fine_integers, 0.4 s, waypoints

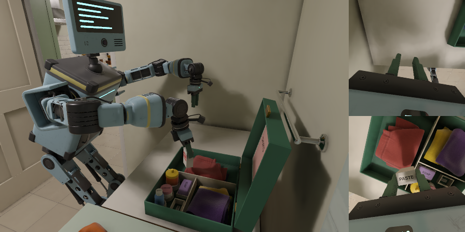R 621 -228 951, 23 13 -96, 42 -91 -2, 43. L 614 193 1023, 0 0 -100, -35 -94 0, 31. Base. Camera 689 -949 1389, -16 92 -36, 99 17 0
62137,-22845,95130,-29721,-6540,-3927,4335,61440,19338,102331,30895,-5609,71,3111,0,0,0

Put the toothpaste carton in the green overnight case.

60669,-36012,94358,-31076,812,-4110,4140,61430,19309,102383,30897,-5610,76,3110,0,-4,-4
